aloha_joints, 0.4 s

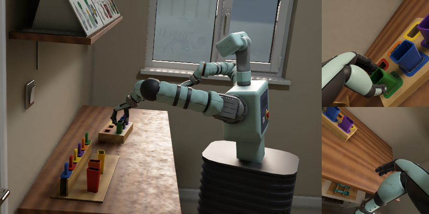R joints 71 89 -42 144 102 -100 106, 407 -231 165, 0 0 -100, 100 0 0, 81, tips 13 -10 103, 18 89 104, 3 90 105. L joints 102 52 -91 98 85 -86 114, 596 128 88, 1 3 -100, -98 -22 -1, 23, tips 12 -21 104, 20 -57 105, 5 -56 105. Torso joints 210. Base. Camera -236 1847 691, 33 -91 -26, -93 -36 8
[1.788, 0.900, -1.587, 1.712, 1.488, -1.495, 1.996, 0.28, 0.012, -0.021, 0.104, 0.020, -0.057, 0.105, 0.005, -0.056, 0.105, 1.236, 1.557, -0.725, 2.510, 1.786, -1.740, 1.851, 1.00, 0.013, -0.010, 0.103, 0.018, 0.089, 0.104, 0.003, 0.090, 0.105, 0.210, 0.000, 0.000, 0.000]

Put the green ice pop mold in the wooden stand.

[1.830, 0.954, -1.567, 1.742, 1.551, -1.524, 1.966, 0.39, 0.012, -0.017, 0.104, 0.020, -0.062, 0.105, 0.005, -0.062, 0.105, 1.238, 1.557, -0.726, 2.511, 1.788, -1.742, 1.853, 1.00, 0.013, -0.010, 0.103, 0.018, 0.089, 0.104, 0.003, 0.090, 0.105, 0.210, 0.000, 0.000, 0.000]
